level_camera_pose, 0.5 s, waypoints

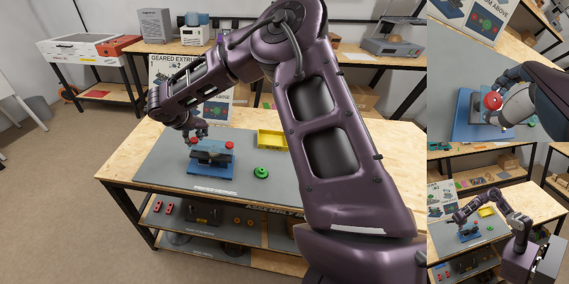R -62 365 418, 0 100 0, 62 0 79, 32, tips 12 17 104, 20 62 105, 6 62 105, -9 34 55, -18 33 50. Base. Head -24 42. Camera 493, 0 67 75, 100 0 0
R485591354500600500562500579032t500500500i500500500m500500500r500500500l500500500 B500500500 E500500

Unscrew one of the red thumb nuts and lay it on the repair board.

R484591355501600500573499568009t502516497i499491499m500492499r500500499l500500499 E501500
